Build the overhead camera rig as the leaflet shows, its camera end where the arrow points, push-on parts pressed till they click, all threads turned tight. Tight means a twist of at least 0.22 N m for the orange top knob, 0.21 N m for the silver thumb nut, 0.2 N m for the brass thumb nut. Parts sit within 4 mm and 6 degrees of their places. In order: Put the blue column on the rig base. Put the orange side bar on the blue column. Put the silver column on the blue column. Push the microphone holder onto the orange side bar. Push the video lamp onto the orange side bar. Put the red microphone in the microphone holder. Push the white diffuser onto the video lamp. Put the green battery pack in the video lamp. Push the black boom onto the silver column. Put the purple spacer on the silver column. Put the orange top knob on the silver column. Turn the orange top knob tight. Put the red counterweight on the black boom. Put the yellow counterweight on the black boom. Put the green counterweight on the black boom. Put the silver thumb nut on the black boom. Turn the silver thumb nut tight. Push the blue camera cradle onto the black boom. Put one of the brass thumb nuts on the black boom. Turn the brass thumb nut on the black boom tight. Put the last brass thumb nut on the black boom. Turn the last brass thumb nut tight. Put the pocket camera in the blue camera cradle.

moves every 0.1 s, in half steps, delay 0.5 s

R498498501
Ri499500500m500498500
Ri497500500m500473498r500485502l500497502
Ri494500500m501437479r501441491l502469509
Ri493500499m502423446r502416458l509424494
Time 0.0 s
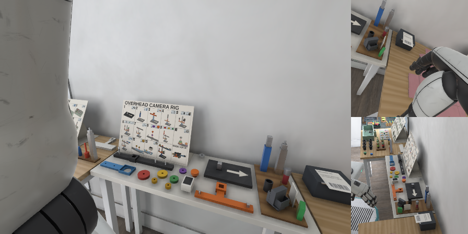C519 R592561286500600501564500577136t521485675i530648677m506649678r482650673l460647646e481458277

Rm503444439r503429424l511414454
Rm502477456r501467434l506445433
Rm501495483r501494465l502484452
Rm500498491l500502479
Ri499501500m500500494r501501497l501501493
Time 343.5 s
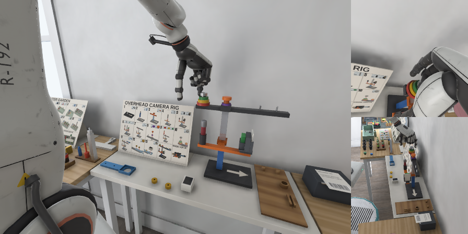C519 R511528417501600500571500570068t521506677i521628678m509562605r486557594l470556584e460455292

R421570493500488503500t501508486i502489481
R419572495501488502500t500503493i502491486
R421572496501488502500t501505491i501497493
R422572495500488503500t501507493i499502500
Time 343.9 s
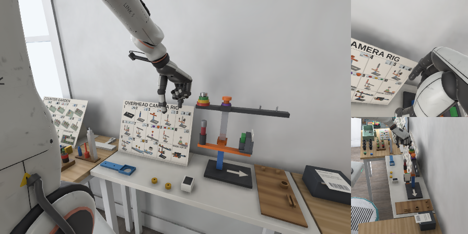C519 R492542416501600501564499577047t521519676i521614677m509562605r486557594l470556584e458455287

R422572495500488503500t501505495i500499500
R419572495501488502500t501503498
R422572495501488502500
R425574495500488503500
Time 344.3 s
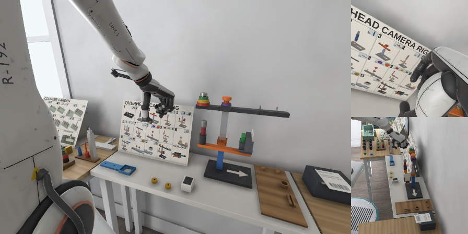C519 R474558415501600500557499582031t522529662i524599657m509562605r486557594l470556584e457455288

R428576496500490503500
R428578496501490502500
R429580494501490502500
R431580496501488502500
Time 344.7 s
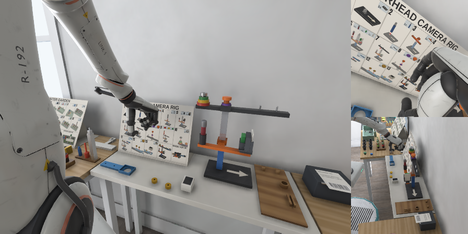C519 R457574415501600500549499587024t524535655i524598657m509562605r486557594l470556584e456455294

R434580496501490502500
R443568496501492502500
R459552496501494502500
R479534499502496503500
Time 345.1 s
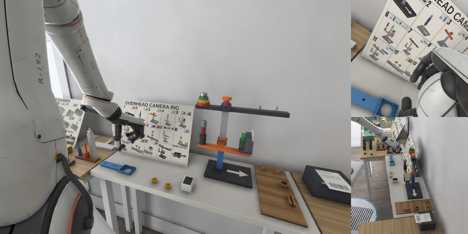C519 R443588414501600500543500590023t524535655i524598657m509562605r486557594l470556584e452458305

R490524500
R497512500
hold
hold
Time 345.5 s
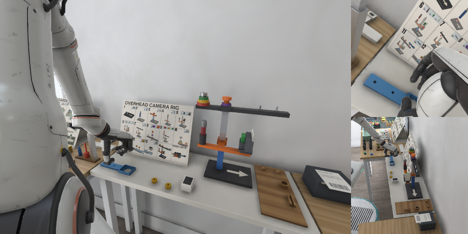C519 R428607413501600500536500593023t524535655i524598657m509562605r486557594l470556584e444463317

hold
hold
hold
hold
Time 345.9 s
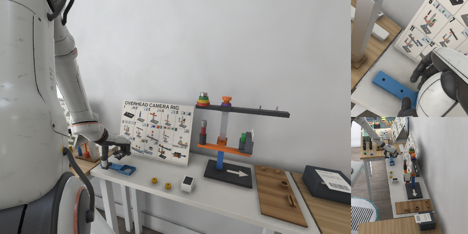C519 R425612413500600500535499594023t524535655i524598657m509562605r486557594l470556584e442465321

R502498499
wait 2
R502514499
R502528499
R502532499499500498500
R502524499
R502516499
R502510499
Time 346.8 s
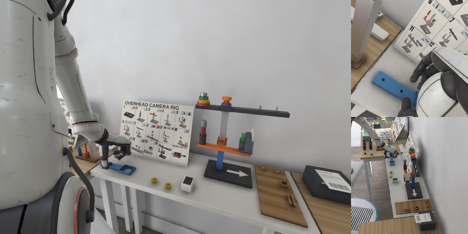C519 R425612413500600501535499594023t524535655i524598657m509562605r486557594l470556584e442465321

hold
hold
R500502497t500502500i500498501
Rt500505500i500496501
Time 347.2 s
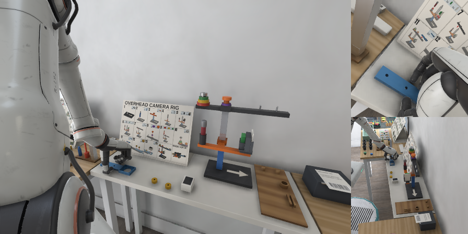C519 R426618413501600500535500594023t524535655i524598657m509562605r486557594l470556584e440468326

hold
Ri500495500
Rt500502500i500495500
Rt500502500i500499500
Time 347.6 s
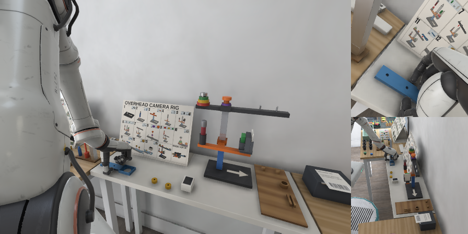C519 R426619414501600500535499594023t524535655i524597656m509562605r486557594l470556584e440468327

Rt500503498i501496498m500500499r500500498l501500499
Rt501509496i502490496m500499495r500500496l501500496
Rt502514494i503485494r500500496
R502492499t501513495m500500495r500500496l501501496
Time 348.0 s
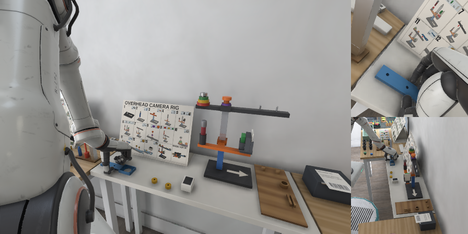C519 R426619414501600501535499594016t524540655i524593656m509562605r486557594l470556584e440468327

R503480498t501515495i502485495m500500495r500500496l501501496
R507462492i502485494r500500496
R514448486m500500496r500501496l500501497
R529428475m500500496r499501496l500501497
R543414464
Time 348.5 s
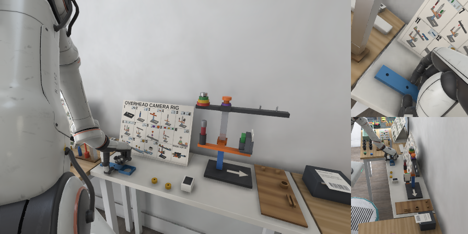C519 R426619413501600500535499594014t524541654i525591655m509561601r486557590l470556581e440469327

R549410459m500500496r499501496l500501497
R552412456
R552412456t502516494m500501497r500502498l500501498
R554410455
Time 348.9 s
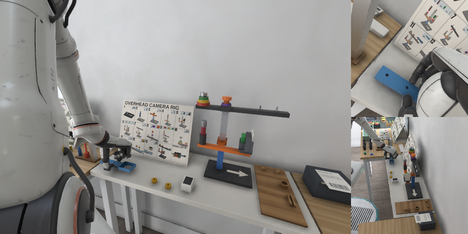C519 R427612412501600500535499594013t524541655i525590656m509561596r486557586l470557577e442465321

R552410456m500502499r500502499
R552412456
R552410456m500501499r499502499
R554414455
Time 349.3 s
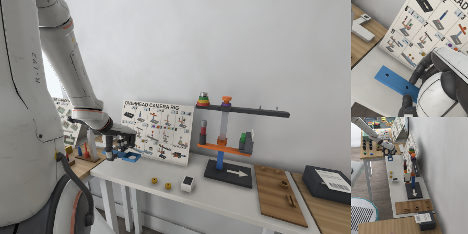C519 R435596405501600501535499594013t524541655i525590656m509561592r486558582l469558574e451456300

R563416458
R572424462
R585436469
R595450476
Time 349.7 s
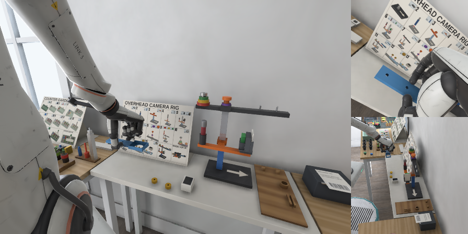C519 R446577396500600501535499594014t524541655i525590656m509563589r486560580l469559573e458455275

R604462480
R607470484
R612474484499502498500
R610476485
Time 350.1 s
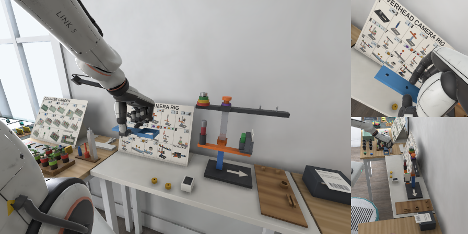C519 R459559387500600501535499594014t524541655i525590656m509564589r485561580l469559573e458459255

R609474486
R611474486
R610476485
R610476485
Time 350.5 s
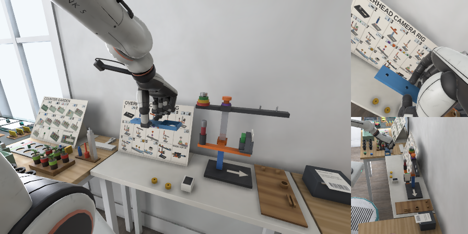C519 R481548381499600501534500594014t524541655i525591656m509564589r485561580l469559573e448460251

R610474485
R609474486
R607476490
R608478494
